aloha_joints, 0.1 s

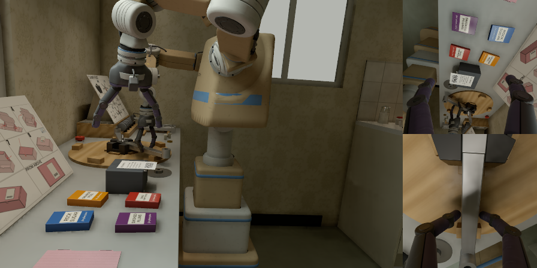R joints 98 1 -117 106 -63 0 -41, 304 -89 831, -1 -2 -100, -58 -81 2, 33, tips 0 -24 145, 0 25 146. L joints 157 80 -136 124 -84 28 -30, 289 393 1018, 9 -30 -95, 96 28 0, 126, tips 0 75 146, 0 -74 147. Torso joints 495. Base. Camera 168 1048 1125, -8 -98 -19, -100 7 6
[2.732, 1.393, -2.374, 2.156, -1.469, 0.486, -0.518, 1.00, 0.000, 0.075, 0.146, 0.000, -0.074, 0.147, 1.716, 0.025, -2.048, 1.856, -1.097, -0.003, -0.721, 0.26, 0.000, -0.024, 0.145, 0.000, 0.025, 0.146, 0.495, 0.000, 0.000, 0.000]

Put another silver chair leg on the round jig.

[2.733, 1.393, -2.373, 2.156, -1.469, 0.486, -0.518, 1.00, 0.000, 0.075, 0.146, 0.000, -0.074, 0.147, 1.716, 0.025, -2.048, 1.856, -1.097, -0.002, -0.721, 0.29, 0.000, -0.027, 0.146, 0.000, 0.026, 0.146, 0.495, 0.000, 0.000, 0.000]
